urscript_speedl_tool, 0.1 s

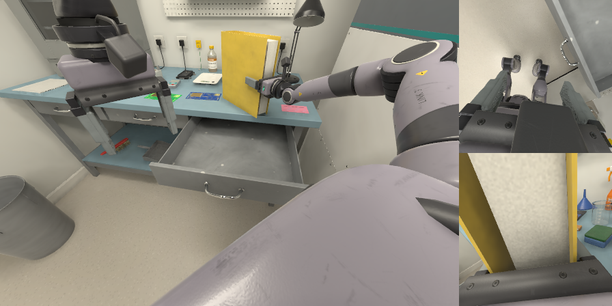R 113 216 715, -54 1 84, 84 1 54, 73. L -154 161 226, 0 100 0, 83 0 56, 94. Camera 1243, 0 67 74, 100 0 0

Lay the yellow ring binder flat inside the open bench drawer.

speedl(in_tool([-0.002, -0.005, -0.009, 0.03, -0.01, -0.01]), a=5) # right
rq_move(83) # right
speedl(in_tool([0.000, 0.000, 0.000, 0.00, 0.00, 0.00]), a=5) # left
rq_move(0) # left
